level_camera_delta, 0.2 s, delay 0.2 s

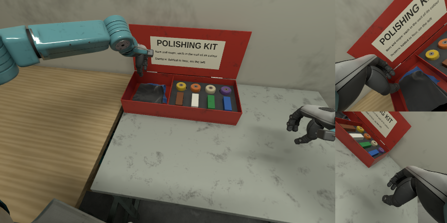R 376 404 268, 0 100 0, 10 0 100, 28, tips 15 25 124, 21 68 125, 4 68 125. L -101 384 557, 1 100 4, -14 4 -99, 25, tips 15 -27 124, 21 -67 125, 4 -67 125. Base. Head 20 49. Camera 1356, 0 75 66, 100 0 0

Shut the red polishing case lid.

R500500500500500500500t500500500i500500500m500500500 L503492501505500500503t500502500i500498500m500498500 B500500500
